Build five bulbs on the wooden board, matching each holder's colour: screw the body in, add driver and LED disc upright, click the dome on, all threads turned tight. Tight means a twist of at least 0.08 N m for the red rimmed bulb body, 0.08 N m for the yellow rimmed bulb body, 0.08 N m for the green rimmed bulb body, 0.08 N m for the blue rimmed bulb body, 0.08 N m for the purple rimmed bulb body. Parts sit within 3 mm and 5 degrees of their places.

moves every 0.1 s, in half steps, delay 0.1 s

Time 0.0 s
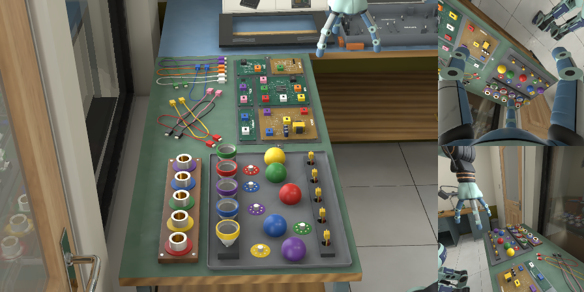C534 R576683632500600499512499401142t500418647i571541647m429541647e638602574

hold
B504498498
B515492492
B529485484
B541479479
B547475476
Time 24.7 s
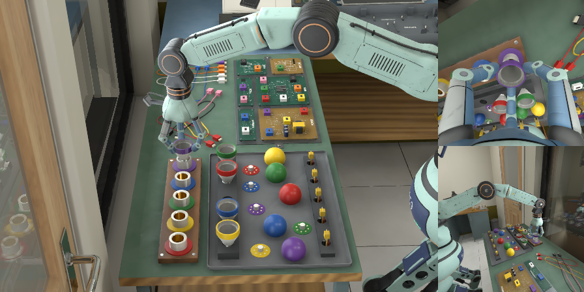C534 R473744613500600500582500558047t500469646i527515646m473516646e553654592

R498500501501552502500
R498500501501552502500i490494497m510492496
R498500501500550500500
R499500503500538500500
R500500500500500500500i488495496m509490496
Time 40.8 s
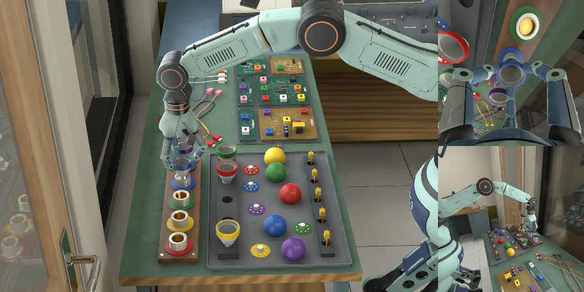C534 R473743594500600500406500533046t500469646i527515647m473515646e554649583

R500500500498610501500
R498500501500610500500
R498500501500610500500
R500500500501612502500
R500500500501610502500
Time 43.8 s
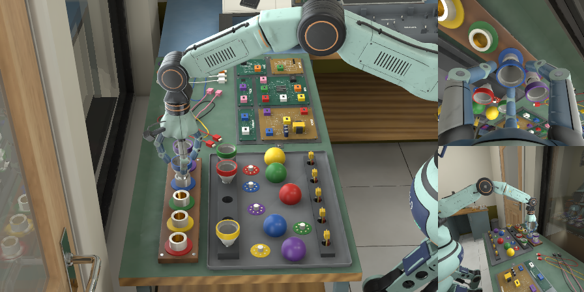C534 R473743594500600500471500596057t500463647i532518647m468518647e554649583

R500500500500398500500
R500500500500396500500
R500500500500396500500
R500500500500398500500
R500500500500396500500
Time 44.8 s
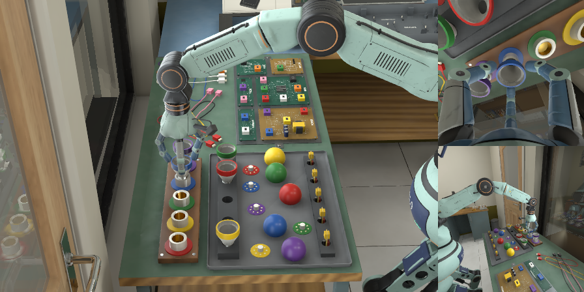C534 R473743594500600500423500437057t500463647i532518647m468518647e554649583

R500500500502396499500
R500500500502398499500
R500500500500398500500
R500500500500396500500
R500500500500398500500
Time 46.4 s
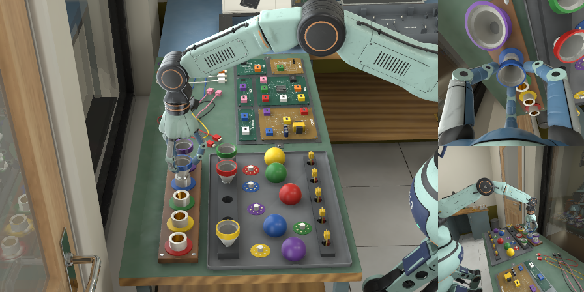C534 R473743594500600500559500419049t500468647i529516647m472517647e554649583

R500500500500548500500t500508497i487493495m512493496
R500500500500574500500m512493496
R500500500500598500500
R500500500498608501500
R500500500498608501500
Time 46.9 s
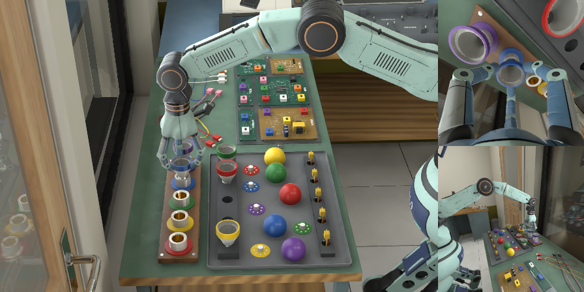C534 R473743594500600500506500400047t500469646i527516646m473516646e553649583

R500500500500608500500
R499500498500610500500
R499500498500610500500
R500500500498612501500
R500500500498610501500
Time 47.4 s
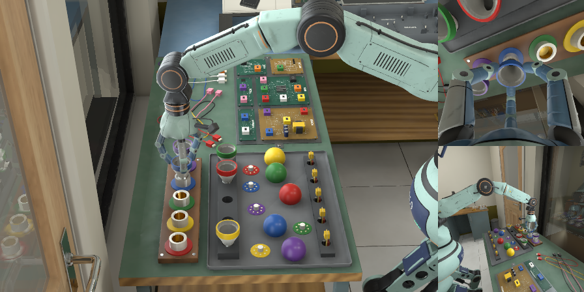C534 R473743594500600500417500444047t500469646i527515646m473516646e553649583

R500500500500610500500
R500500500500608500500
R500500500501610502500
R500500500501610502500
R500500500498610501500
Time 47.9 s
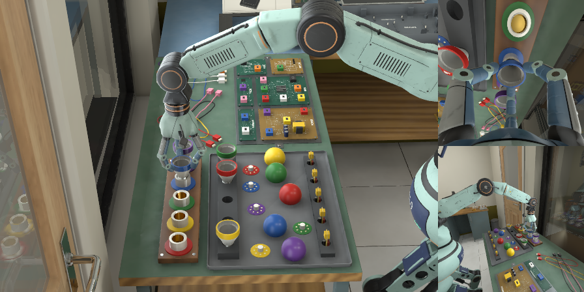C534 R473744594500600500410500544047t500469646i527515646m473516646e553649583

R500500500498610501500
R500500500500610500500
R500500500500610500500
R498500501501608502500
R498500501501596502500
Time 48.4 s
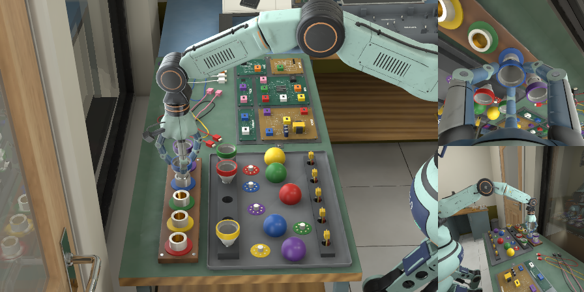C534 R473744594501600500493500600047t500469646i527515646m473516646e553650583

R500500500500582500500
R500500500500568500500
R500500500501558502500
R500500500501554502500
R500500500500552500500
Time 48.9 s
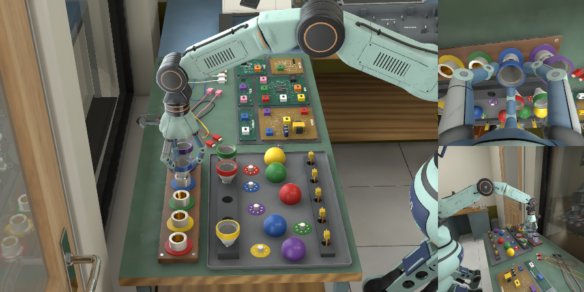C534 R473744594500600500563500578047t500469646i527515646m473516646e553649583

R500500500500552500500
R500500500500552500500
R500500500500552500500
R498500501500550500500
R500500500500498500500
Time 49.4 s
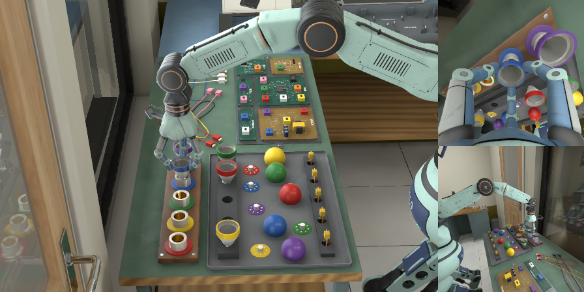C534 R473744594500600500592500538047t500469646i528514646m474517646e553649583

Rt500509497i485499496m508489496
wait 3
Rt500508498i489496497m509492497
R500498500t500503499i495498499m504496499
R500496500t500499500i501500500m499500500
R500492500500496500500t500497500i502501500m498501500
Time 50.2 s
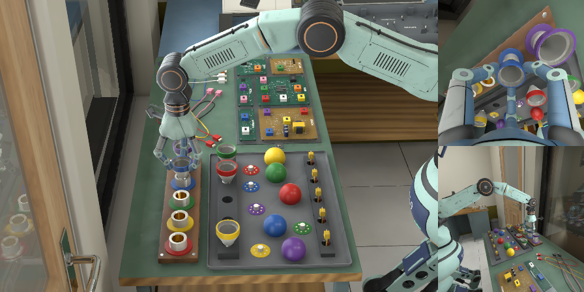C534 R473744594500600500592500539047t500469646i528515647m473517647e553649583

R500478500500476500500t500496500i504503500m496502500
R504460502500450500500t500490500i509506500m491505500
R520450511500420500500i508505500m492504500
R538450526500400500500i505504500
R555466540502394499500
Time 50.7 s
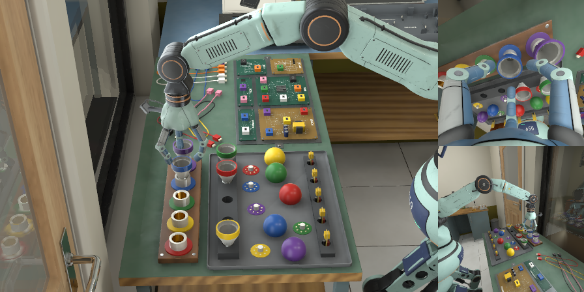C534 R476735595500600500564500577067t500458646i536520647m464521647e558641584

R565490545502392499500
R569506548500390500500
R569514548499390498500
R566522547501390497500
R560530544502394499500
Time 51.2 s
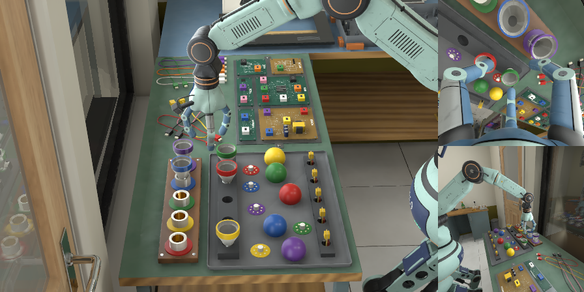C534 R492733607499600500476500597070t500457646i537522647m463522647e567629588

R539536528502412499500
R518536511501434497500
R504524502499464498500
R500508500500488500500
hold
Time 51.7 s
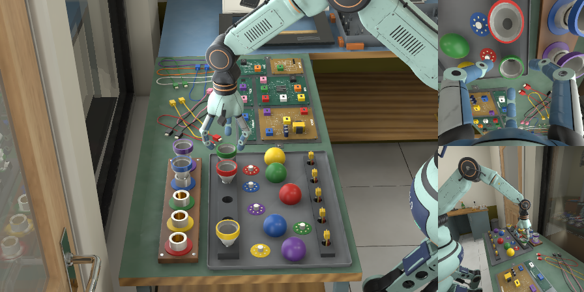C534 R501742613500600500418500558070t500457646i537522647m463522647e569628591

R500498500
R500502500t500505500i496497500m504497500
R500516500
R498530501t500505500i495497500m504497500
R498528501t500505500i495497500m505497500
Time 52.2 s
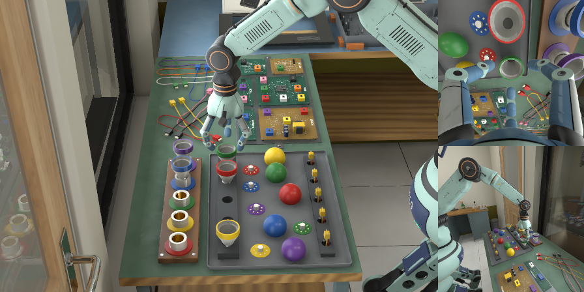C534 R501743613500600500418500557064t500461646i535520647m465520647e568629591

R500518500t500505500i495497500m505497500
R502508499t500505500i495497500m505497500
R500502500t500505500i495497500m505497500
Rt500505500i495497500m505497500
Rt500502500i496498499m504498499
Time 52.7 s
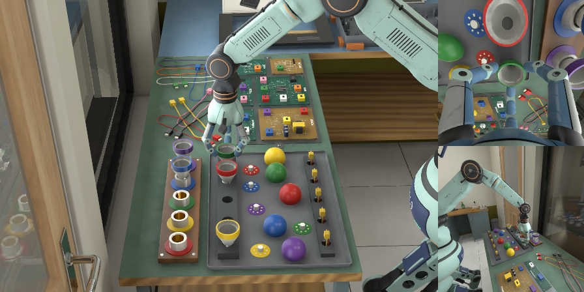C534 R501747613500600500418500557049t500467647i528516647m471516647e567631591

Rt500505498i492496497m508496497
Rt500508497i488493495m512494495
R500496500t500509497
R500474500m511494496
R499450498500492500500
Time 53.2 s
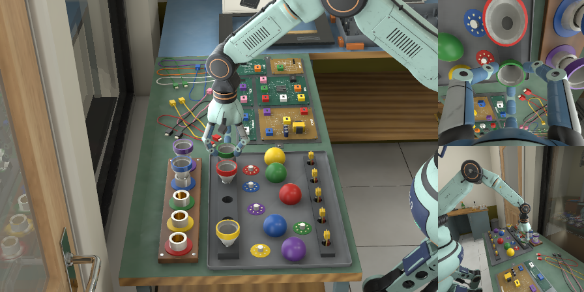C534 R501747613500600500418500557047t500468646i528515647m473516646e567631591

R494442490500454500500
R485444478500414500500
R476454466502396499500
R471468457502394499500
R467474455500392500500
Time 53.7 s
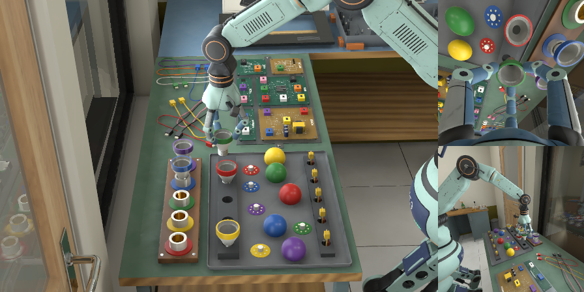C534 R498733609500600500400500507047t500468646i528515647m473516646e570626588

R466478453499392498500
R465484451499394498500
R464486449500392500500
R464486449500392500500
R464488449500392500500i488495496m510493496
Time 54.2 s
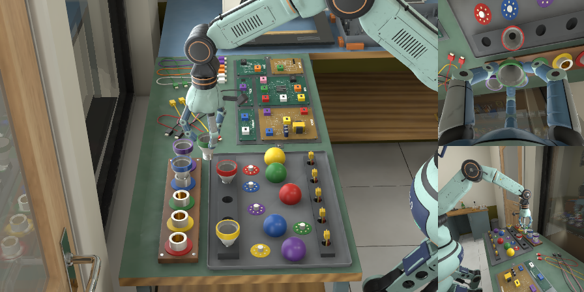C534 R488728596500600500443500418047t500468646i528515647m473516646e567629582

R465492451500392500500
R464494449500392500500
R464500449500394500500
R465506451500394500500
R469520458500394500500
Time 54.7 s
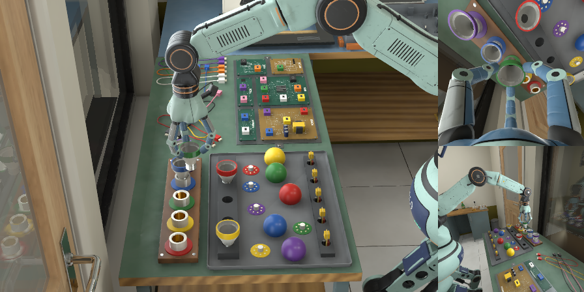C534 R478726581501600500542500409047t500468646i527516647m472515646e561636577

R476534466498396501500
R486538480498412501500
R494532494501436502500
R500516500501464502500i490493496
hold
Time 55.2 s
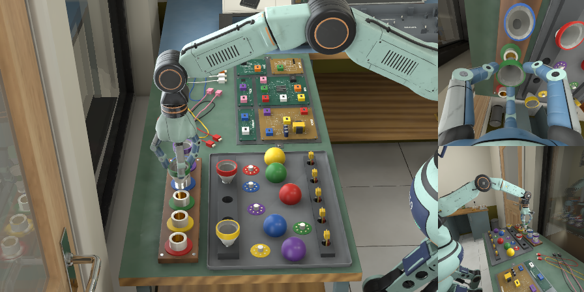C534 R473734574500600500597500475047t500468646i527516647m472515646e556643573

R500500500
hold
R500504500
R498514501
R498526501
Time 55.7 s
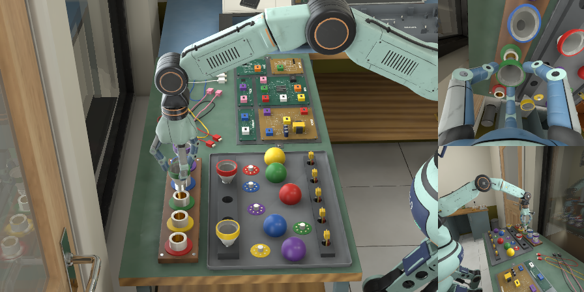C534 R473734574500600500597500477047t500468646i527515646m473515646e556643573

R498528501
R501522502
R501516502
R500512500500504500500
R500506500500528500500
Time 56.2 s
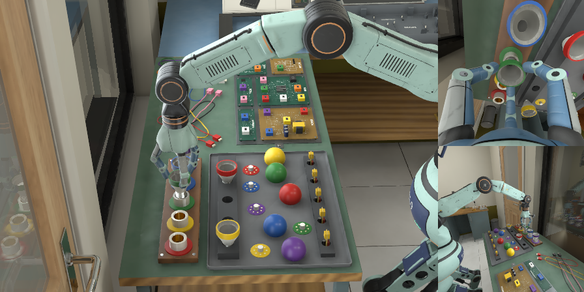C534 R473741574500600500597500477047t500468646i527515646m473515646e554646574

R500502500498556501500
R500500500498582501500
R500500500500600500500
R500500500500606500500
R500500500500610500500
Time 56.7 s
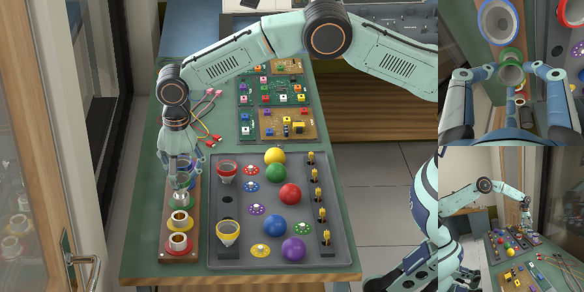C534 R473741574500600500568500427047t500468646i527515646m473515646e554646574

R500500500500610500500
R500500500500610500500
R500500500498610501500
R500500500498610501500
R500500500500610500500t500509497i489495496m510494497
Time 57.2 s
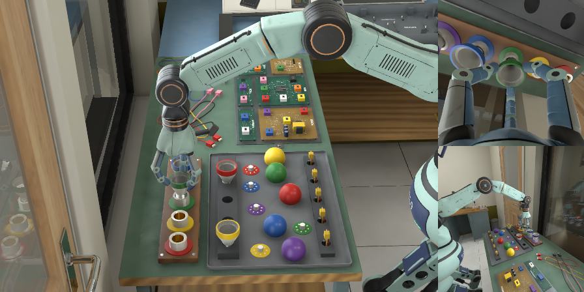C534 R473742574500600500461500408047t500468646i528515646m473515646e554646574

R500500500500608500500
R500500500498610501500
R498500501498610501500
R498500501500610500500
R500500500500610500500
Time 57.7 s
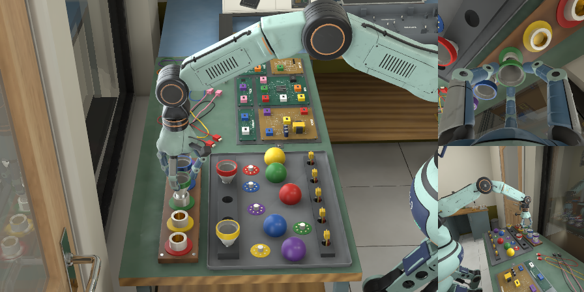C534 R473742574500600500403500477047t500468646i527515646m473516646e554647574

R500500500498608501500
R500500500498610501500
R500500500500610500500
R498500501500610500500
R498500501500610500500
